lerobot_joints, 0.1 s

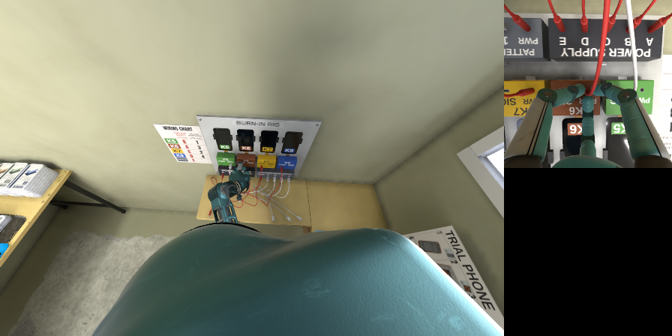R joints 11 0 101 -48 -78 -17, 509 -211 211, 78 -48 -40, 63 63 46, 9, tips 0 -14 152, 13 8 152, -8 5 148. Torso joints 828. Base. Head -30 57. Camera 90 -34 909, 47 -27 -84, -49 -87 0
{"j1.pos": 10.6, "j2.pos": -0.1, "j3.pos": 100.8, "j4.pos": -48.0, "j5.pos": -77.6, "j6.pos": -16.9, "grip.pos": 6, "thumb_x.pos": 0.0, "thumb_y.pos": -14.4, "thumb_z.pos": 151.8, "index_x.pos": 13.0, "index_y.pos": 7.5, "index_z.pos": 151.9, "middle_x.pos": -8.2, "middle_y.pos": 4.7, "middle_z.pos": 148.1, "t1.pos": 827.8, "forward.pos": 0.0, "left.pos": 0.0, "turn_left.pos": 0.0, "pan.pos": -29.6, "tilt.pos": 57.3}

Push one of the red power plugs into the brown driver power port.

{"j1.pos": 9.3, "j2.pos": -2.7, "j3.pos": 105.1, "j4.pos": -48.2, "j5.pos": -79.7, "j6.pos": -17.3, "grip.pos": 8, "thumb_x.pos": 0.0, "thumb_y.pos": -15.0, "thumb_z.pos": 151.6, "index_x.pos": 13.3, "index_y.pos": 8.1, "index_z.pos": 151.8, "middle_x.pos": -9.3, "middle_y.pos": 5.2, "middle_z.pos": 148.2, "t1.pos": 827.9, "forward.pos": 0.1, "left.pos": 0.0, "turn_left.pos": 0.0, "pan.pos": -29.5, "tilt.pos": 57.3}
